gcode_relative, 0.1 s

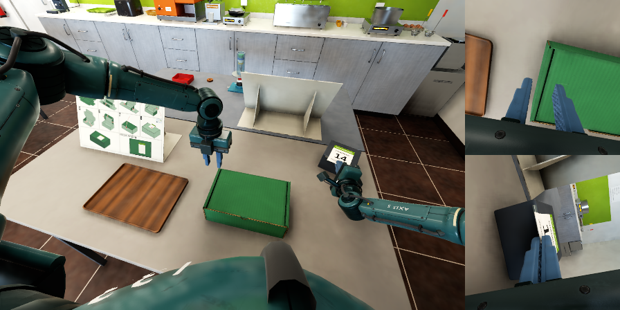R 648 -266 82, 97 -6 -23, 22 -9 97, 1. L 501 163 155, 1 0 -100, -4 -100 0, 28. Base. Head 12 45. Camera 108 17 602, 69 15 -71, 21 -98 0

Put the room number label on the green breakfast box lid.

T1 G91 G1 X-2.9 Y0.2 Z9.4 A-0.3 B0.1 C0.4 S0.0
